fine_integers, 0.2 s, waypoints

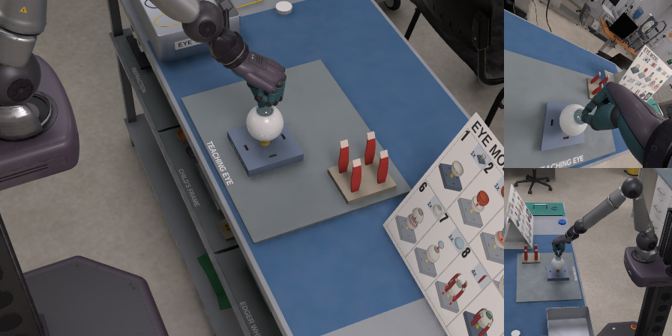R 521 -104 148, 1 0 -100, 88 -48 1, 0, tips 14 40 125, 17 50 125, 7 43 67, -10 41 60, -21 40 55. Base. Camera 33 -1201 1295, 26 61 -75, 92 -39 -1
52120,-10432,14846,26993,16040,177,0,1366,3978,12478,1691,4970,12484,650,4349,6744,-989,4118,6031,-2143,3993,5470,0,0,0

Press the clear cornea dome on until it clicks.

51673,-10317,13133,27025,16131,-136,0,1866,7078,11077,2191,2336,11099,650,4449,6644,-989,4219,5931,-2143,4093,5370,46,-9,0
